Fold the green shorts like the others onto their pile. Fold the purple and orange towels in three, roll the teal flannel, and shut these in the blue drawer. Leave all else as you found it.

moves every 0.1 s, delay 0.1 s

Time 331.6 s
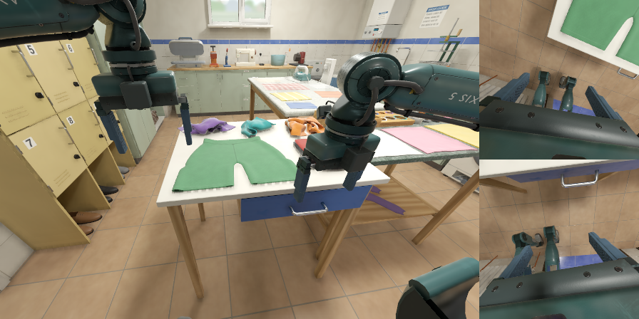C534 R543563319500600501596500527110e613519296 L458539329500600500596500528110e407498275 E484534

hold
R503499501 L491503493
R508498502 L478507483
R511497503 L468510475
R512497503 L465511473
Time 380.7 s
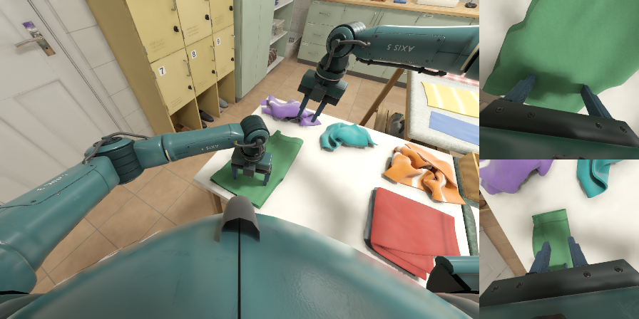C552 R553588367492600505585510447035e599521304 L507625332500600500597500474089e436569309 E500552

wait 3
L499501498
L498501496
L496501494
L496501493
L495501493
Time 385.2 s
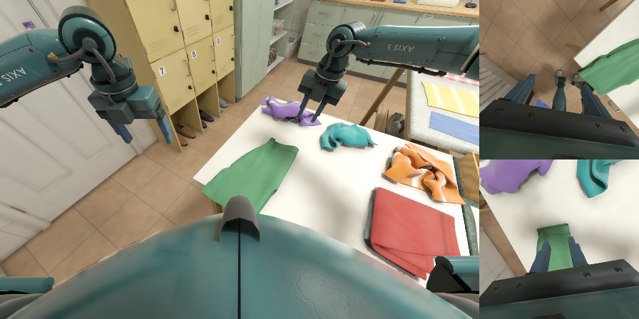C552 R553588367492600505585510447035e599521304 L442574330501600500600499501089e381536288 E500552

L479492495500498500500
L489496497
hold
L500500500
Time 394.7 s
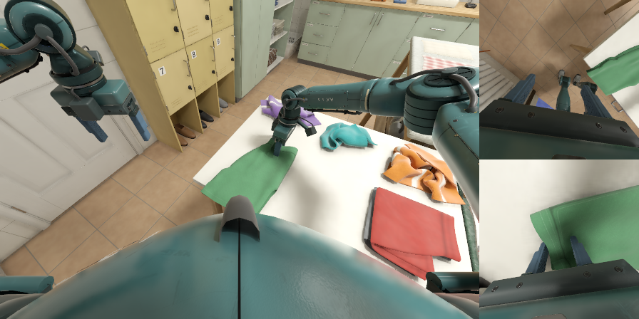C552 R538626365495600493447491415043e579538315 L432571328500600500600500504089e376535281 E500552

hold
hold
hold
hold
R498503496498500501490
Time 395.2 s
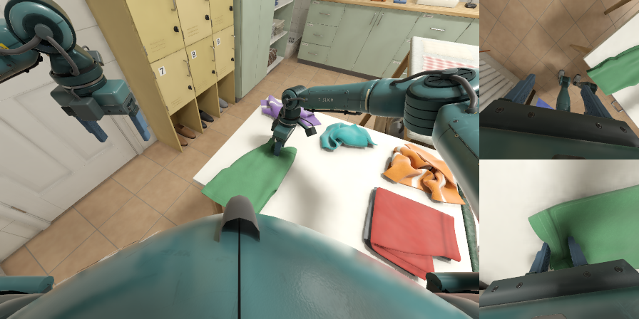C552 R537626364494599491447489416035e579538315 L432571328500600500600500504089e376535281 E500552

R496502493497499502500
R495501492496499503500
R497501494496500502497
hold
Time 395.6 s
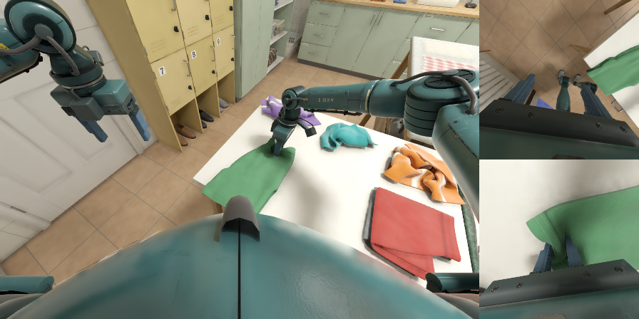C552 R536626362492599487448485416023e579538314 L432571328500600500600500504089e376535281 E500552

hold
R499502499500500500477
R498502497499500501500
R497501496497500502500
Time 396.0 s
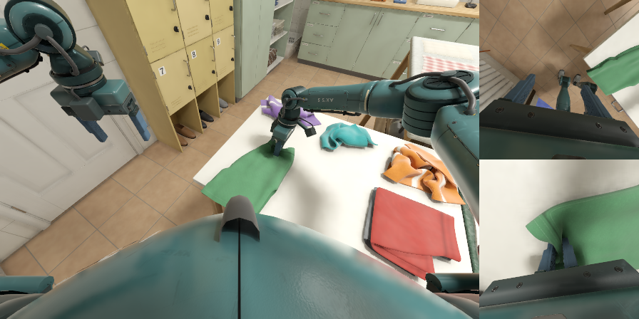C552 R536626362492599486448484416012e579539315 L432571328500600500600500504089e376535281 E500552

R498503495496500502500
R499502498
hold
R500502499
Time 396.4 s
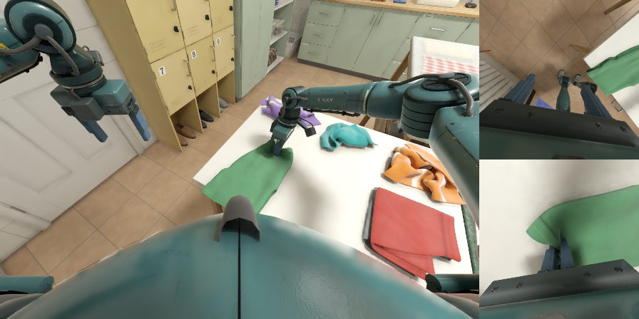C552 R535626360490598483448480417008e579540314 L432571328500600500600500504089e376535281 E500552

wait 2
R500498500501500500500
R500495499502500499500
R500491500503500498500
R500486500503500497500
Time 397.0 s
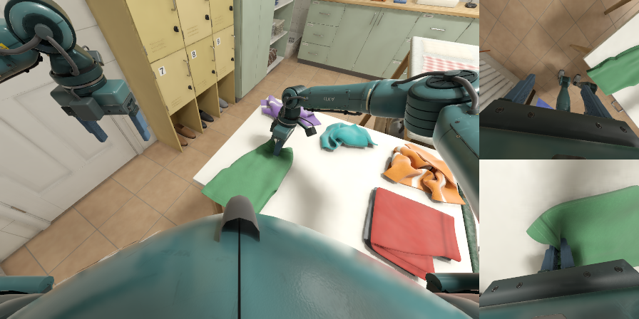C552 R535625360490598485448482416008e580539314 L432571328500600500600500504089e376535281 E500552

R500483500504500497500
R500482498505500497500
R499482497506500497500
R498482496505501497500
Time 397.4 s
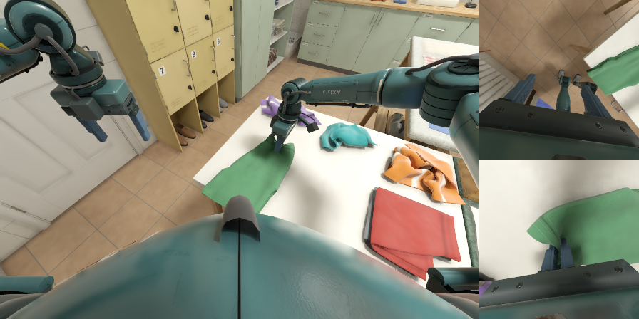C552 R535618359495599491448490415008e582533314 L432571328500600500600500504089e376535281 E500552

R497484495505500496500
R496487494504500496500
R497490494504500497500
R498492496
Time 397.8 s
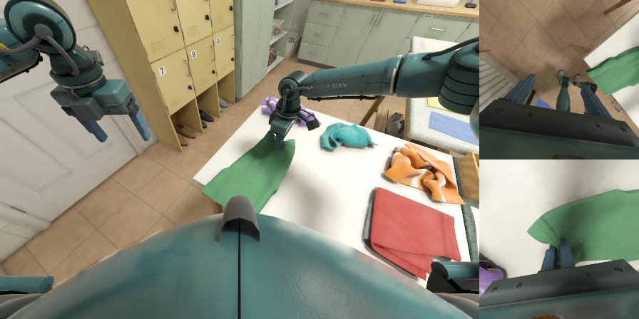C552 R533612357499600498447498415008e584526313 L432571328500600500600500504089e376535281 E500552

R499496498
R499499499501500500500
hold
hold
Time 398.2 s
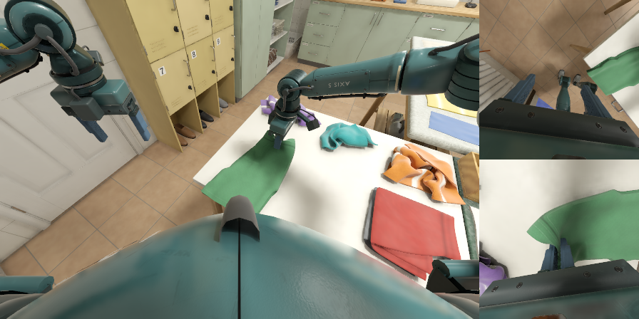C552 R533610356500600500447500415008e584524312 L432571328500600500600500504089e376535281 E500552

R500498499501500499500
R499497498502500498500
R497495496504500497500
R496495494505500497500
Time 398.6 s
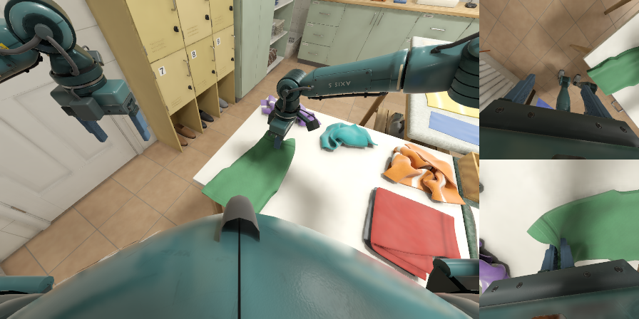C552 R533609356501600502447503415008e584523312 L432571328500600500600500504089e376535281 E500552

R496493492506500496500
R495492492507500495500
R495493492506501495500
R496494493505501496500
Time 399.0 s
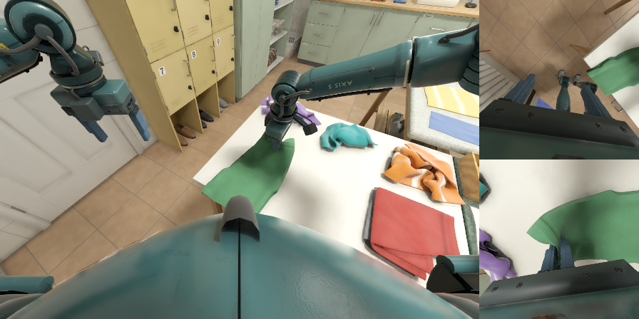C552 R530606353507599511448513416008e583518311 L432571328500600500600500504089e376535281 E500552

R497495495504500497500
R498496496503500498500
R499498498502500499500
hold
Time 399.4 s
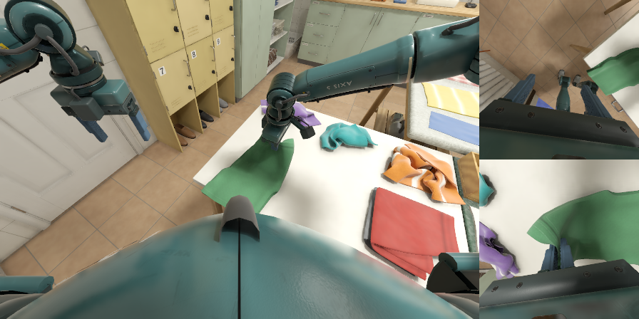C552 R529605350511598516448519417008e581515311 L432571328500600500600500504089e376535281 E500552

R500500500
hold
B499501500
B493505500
B481512500
B467520500
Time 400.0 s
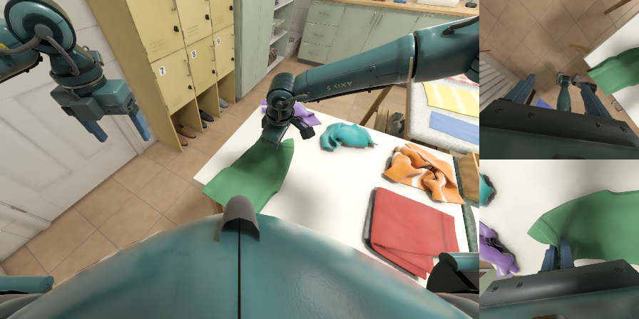C552 R529605350510598516448519417008e581515311 L432571327500600500600500504089e376535281 E500552

B456526500
B451530500
B452529500
B458526500
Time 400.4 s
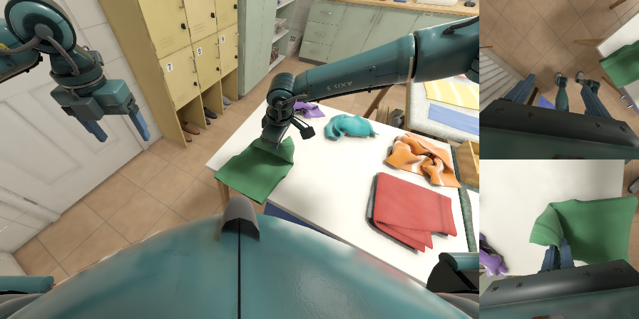C552 R529605351511598517448520417008e581515311 L432571328500600500600500504089e376535281 E500552

B469519500
B483511500
hold
hold
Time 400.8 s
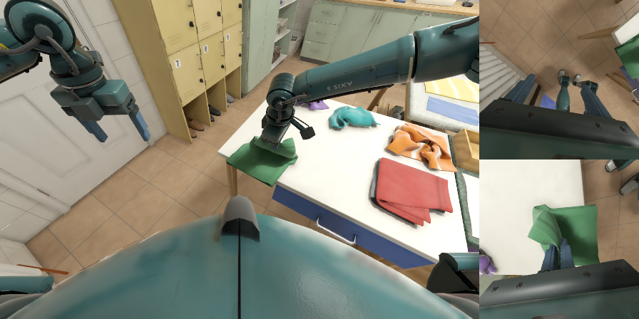C551 R529604351511598517448520417008e582515312 L432571328500600501600500504089e376535282 E500552

hold
hold
hold
hold
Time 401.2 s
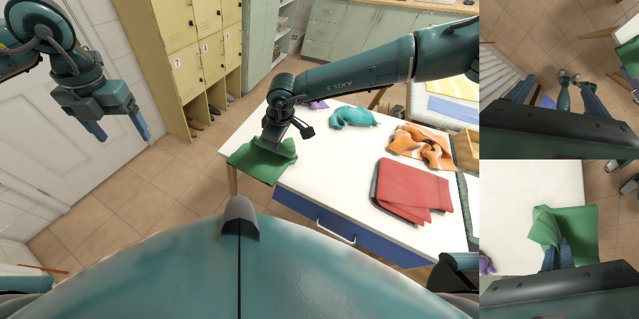C552 R529605351511598517448520417008e581515311 L432571328500600500600500504089e376535281 E500552

hold
R500500499502500499500
R499500499505500497500
R498501498508500495500
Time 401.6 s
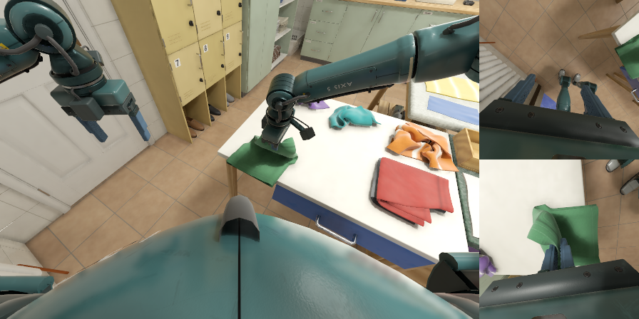C552 R529605350511598518448522417008e581515311 L432571328500600500600500504089e376535281 E500552

R498502498510500494500
R498503497511500493500e490499503
R498503497512500492500e489506505
R498503497513500491500
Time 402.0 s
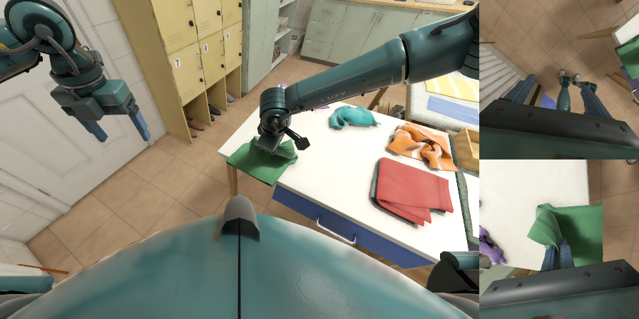C552 R528605349520593532451537421008e577513312 L432571328500600500600500504089e376535281 E500552

R498504496514500491500
R498505496514500491500
R498506496513500491500e482512506
R498506497513500492500e486521507
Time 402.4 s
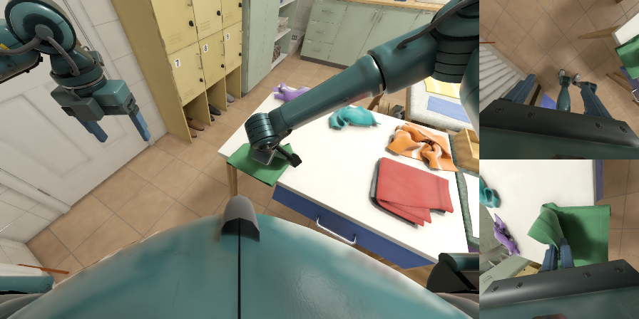C552 R527607348530582549457558431008e569515314 L432571328500600500600500504089e376535281 E500552

R498506497513500492500
R498505497513500492500
R498506497513500491500
R498507497513500491500
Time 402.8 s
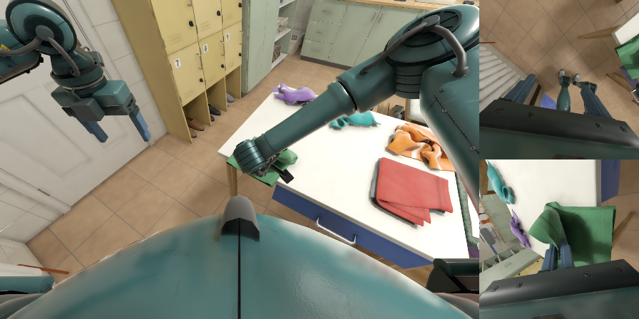C552 R527610347539568563464574443008e562522317 L432571328500600500600500504089e376535281 E500552

R498508496513500492500
R498508496514500492500
R497509497514500492500
R497511497513500492500
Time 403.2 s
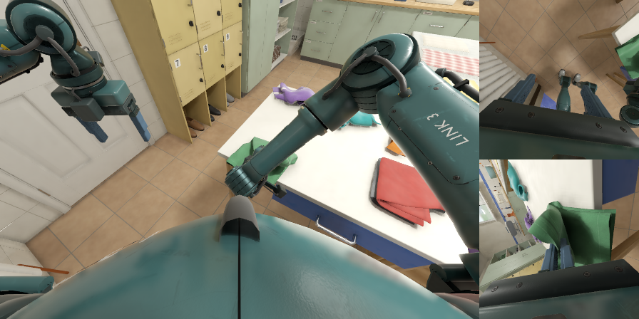C552 R526614345546549574474587458007e550529318 L432571328500600500600500504089e376535281 E500552

R497511496513500492500
R498511496512500492500
R498510496511500493500
R498508498508500495500
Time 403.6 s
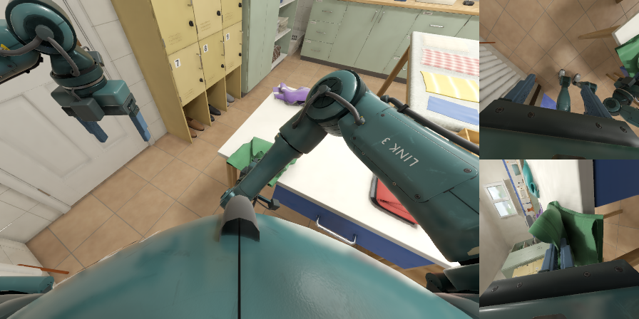C552 R525618344550530581484595474007e540540316 L432571328500600500600500504089e376535281 E500552

R498506498506500496500
hold
hold
hold
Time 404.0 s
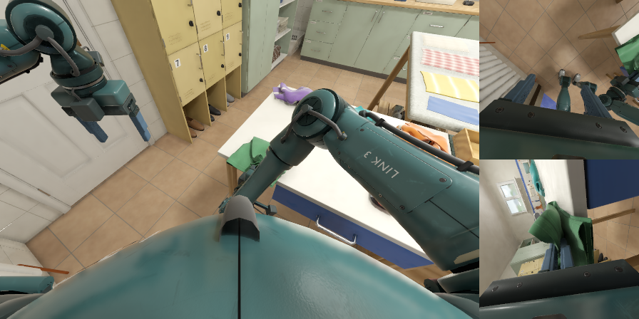C552 R524620343552522583488598481007e535546314 L432571328500600500600500504089e376535281 E500552

hold
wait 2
R500497500500500500540
R500494500500500500540
R500493499500500501535
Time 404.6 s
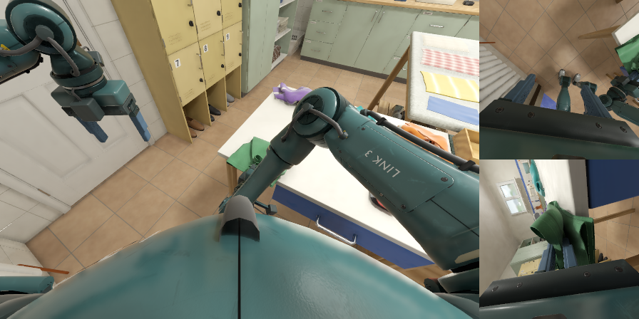C552 R524620343551522583488597481020e535546314 L432571328500600500600500504089e376535281 E500552

R500493499
R500493499499500500500
R500494500499500500500
R500496500
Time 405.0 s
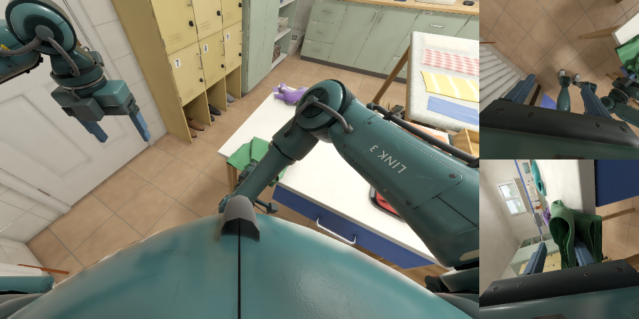C552 R524617343551523583488597480050e536543315 L432571328500600500600500504089e376535281 E500552

hold
hold
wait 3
R498501497499500500500
R496501494499500501500
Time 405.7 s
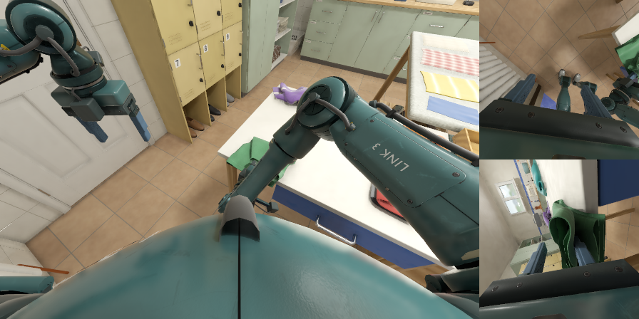C552 R524616343551524583487597480050e536542315 L432571328500600500600500504089e376535281 E500552

R494501490498500501500
R493501488497500502500
R491501485496500502500
R490501484496500502500
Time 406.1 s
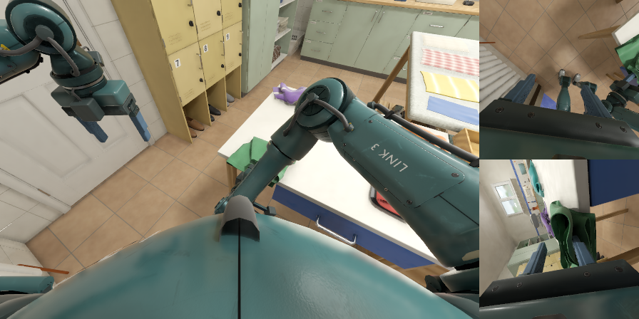C552 R522616339551528582485596477050e536543315 L432571328500600500600500504089e376535281 E500552

R490502483496500502500
R490502484495500503500
R490502484494501503500
R490501484494501504500
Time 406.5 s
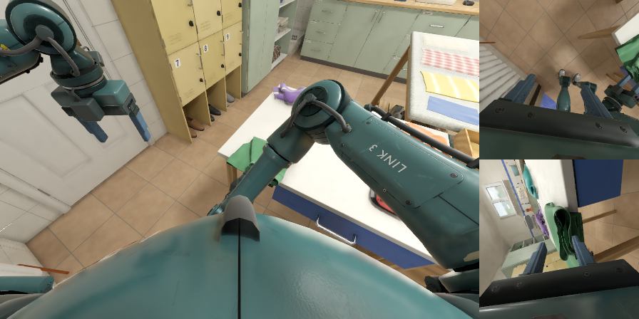C552 R517617332550535580482594470050e534543314 L432571328500600500600500504089e376535281 E500552

R491501485494500504500
R492501487495500503500
R493500489496500502500
R495500492497500502500
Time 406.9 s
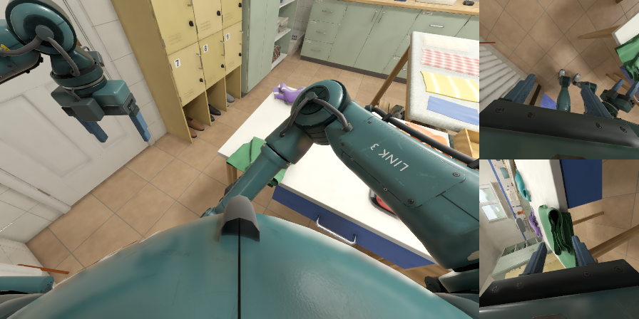C552 R514617326548543576477590463050e534543314 L432571328500600500600500504089e376535281 E500552

hold
R500500499
R500500500
hold
R500499500500500500510
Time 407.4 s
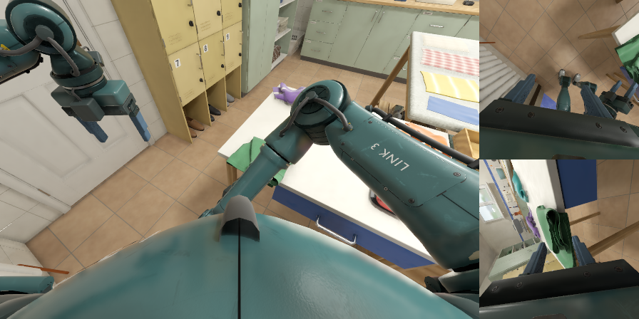C552 R513617324547546575476589461050e534543314 L432571328500600500600500504089e376535281 E500552

R500494500498500501500
R500486501496500502500
R501477503493500504500
R502472505491500506500
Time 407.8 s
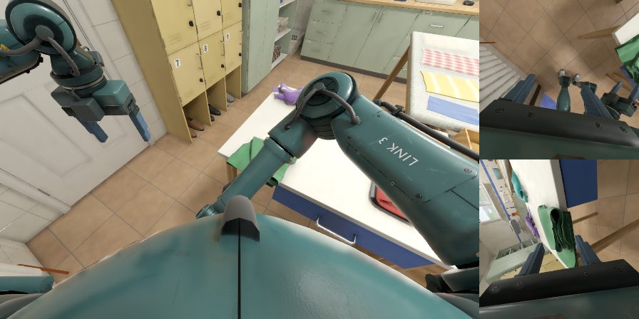C552 R513613325546549574474587458060e535541315 L432571328500600500600500504089e376535281 E500552

R503471508490500507500e524459504
R503475510489500507500e524458501
R504483511487500507500
R506492513486500508500
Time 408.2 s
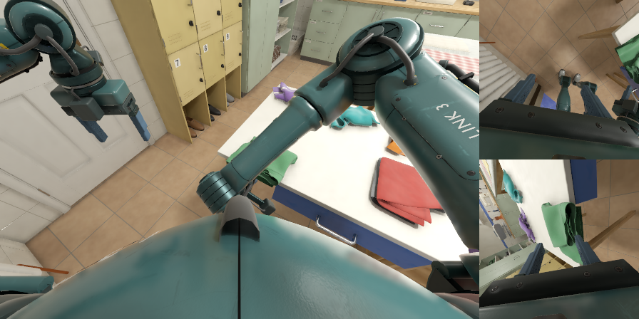C552 R514602328541564565466577446060e546525317 L432571328500600500600500504089e376535281 E500552

R508496518486500509500
R510498521486500509500e545497498
R511498525486500509500e546501496
R513499526485500510500
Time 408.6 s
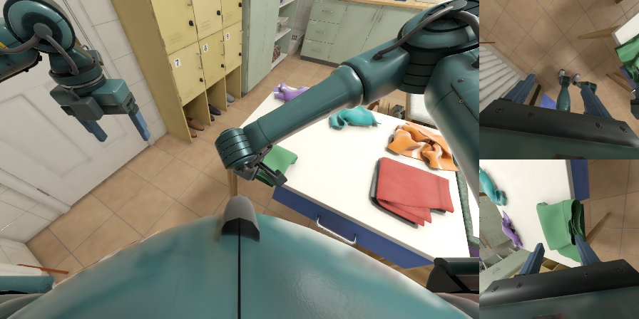C552 R517600335532580550458559431060e562520317 L432571328500600500600500504089e376535281 E500552

R513499528486500510500
R513499528486500509500
R513500527486500509500
R513500527486500509500
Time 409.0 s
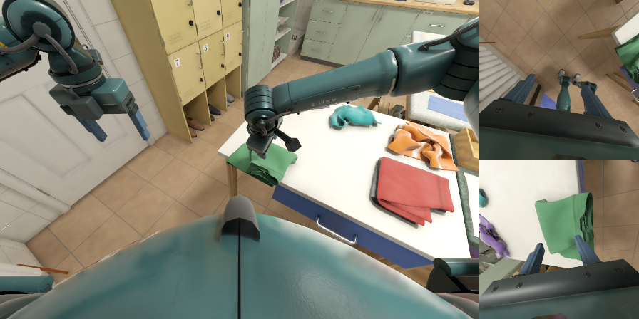C552 R523599347520592532451538422060e578521314 L432571328500600500600500504089e376535281 E500552

R512503525486500509500
R510506524486499510500
R510511523486499510500
R510515523486500509500
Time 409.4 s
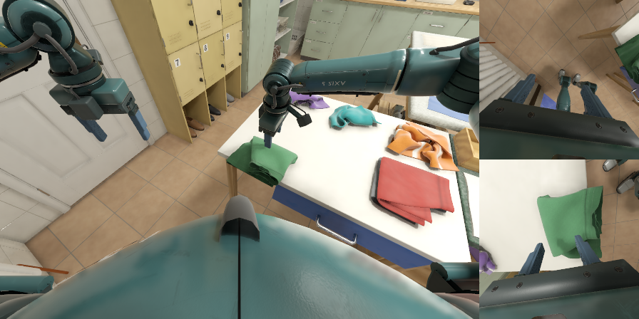C552 R528601358507599512448514416060e584526313 L432571328500600500600500504089e376535281 E500552

R509518521487500508500
R508518518489500508500
R506515514492500506500
R505511510494500504500
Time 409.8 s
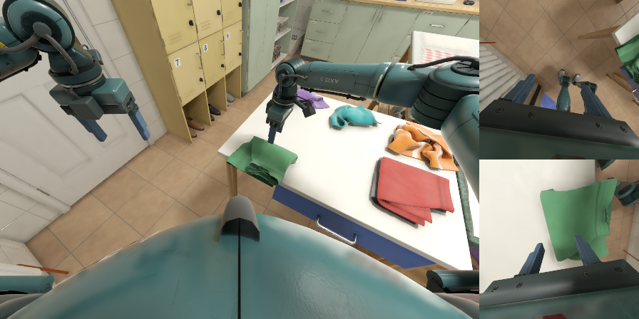C552 R532608366496600494447493415060e581535314 L432571328500600500600500504089e376535281 E500552

R502506506497499502500
hold
hold
hold
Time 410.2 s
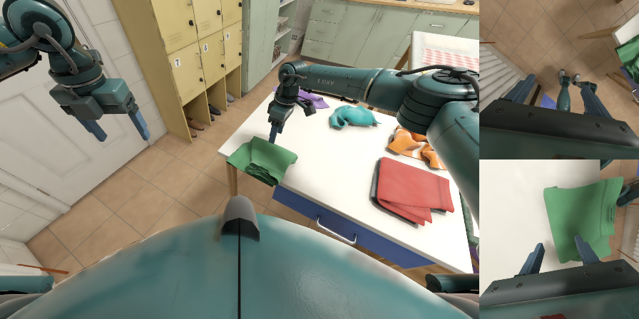C552 R533611368494599490448488415060e578538315 L432571328500600500600500504089e376535281 E500552

hold
hold
R501500501
hold
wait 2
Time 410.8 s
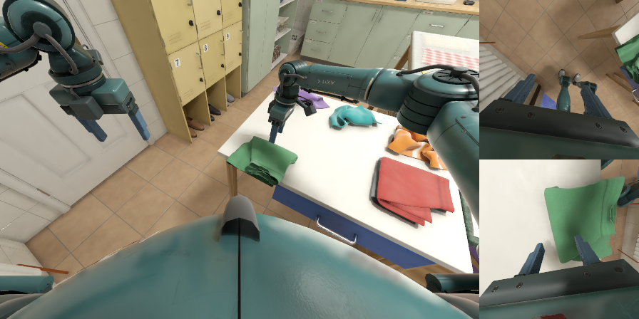C552 R533610368494599490448489415060e578538315 L432571328500600500600500504089e376535281 E500552

R498506498500500500506
R497512496499500501500
R497515495
R497515495
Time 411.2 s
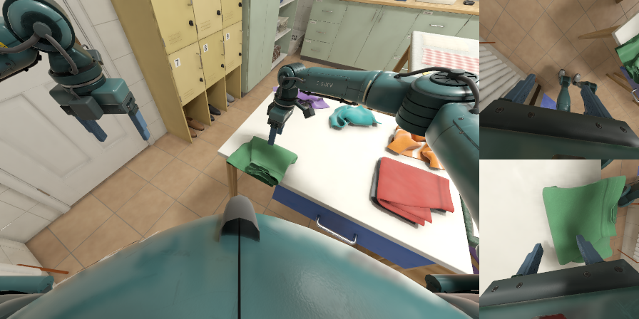C552 R532613367494599490448488415066e578540315 L432571328500600500600500504089e376535281 E500552

R496515495499501500500
R497514495
R498509497
hold
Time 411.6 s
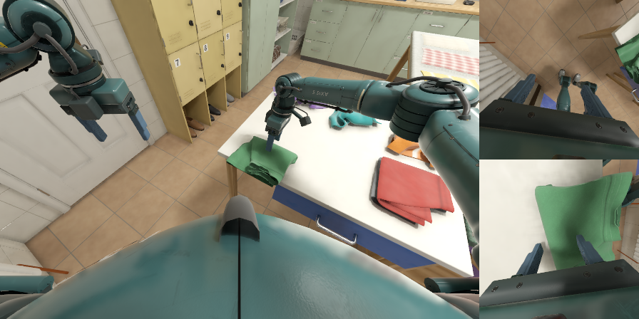C552 R531619365493599488447486416066e577543315 L432571328500600500600500504089e376535281 E500552

hold
hold
R500502500
R500503500
R500504500
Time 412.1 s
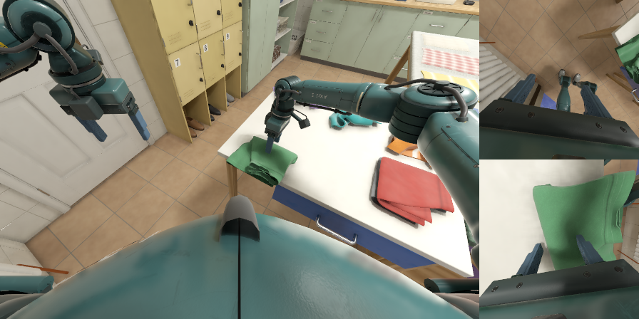C552 R531620365493599488447486416066e577543315 L432571328500600500600500504089e376535281 E500552

R500504500
R500505500
R500505500
R500505500
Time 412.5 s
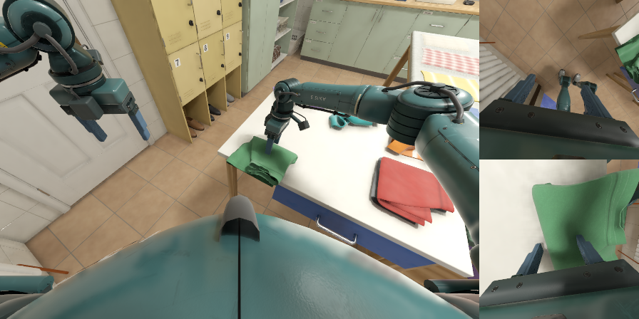C552 R531622365493599488447486416066e577544315 L432571328500600500600500504089e376535281 E500552

R500504500
R500504500
R500504500
R500505500
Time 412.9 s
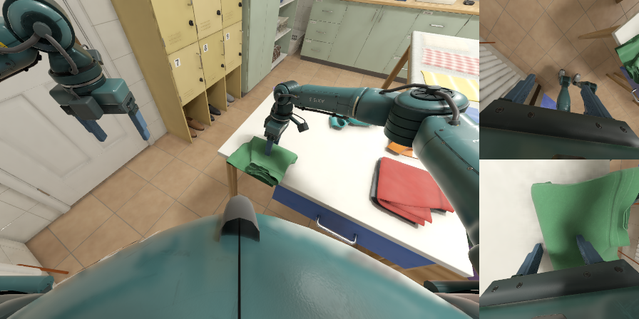C552 R531624365493599488447486416066e576545315 L432571328500600500600500504089e376535281 E500552

R500504500
R500504500
R500500500
hold
hold
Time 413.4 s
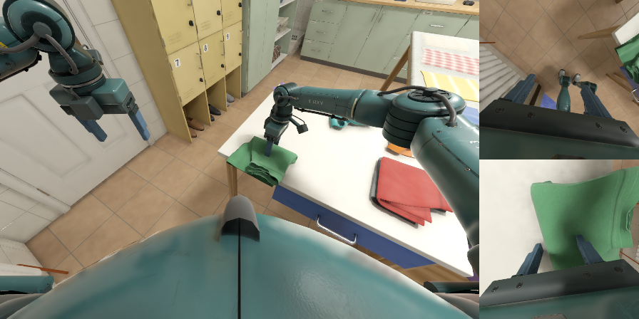C552 R531625365493599489447487416066e576546315 L432571328500600500600500504089e376535281 E500552

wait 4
R500501500
R500502500
hold
R500503500
hold
hold
R499503499500499501490
R498503497499499502500
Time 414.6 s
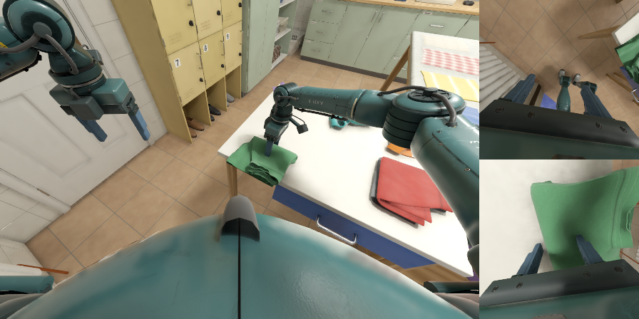C552 R531625365493599489447487416066e576546315 L432571328500600500600500504089e376535282 E500552

R497503495498499502500
hold
hold
R498503497498500501490
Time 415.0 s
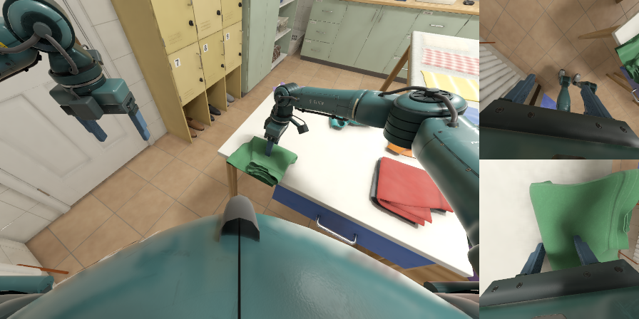C552 R530625365492599488448486416057e577546314 L432571328500600500600500504089e376535281 E500552

R497503495
R497502494497500502497
R497502495
hold
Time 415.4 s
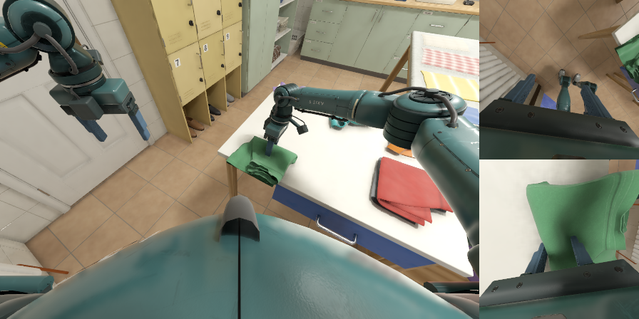C552 R530625364491599486448484416046e577547314 L432571328500600500600500504089e376535281 E500552

hold
hold
R498503497498500500490
R497503495497500501500
R497502495497500502500
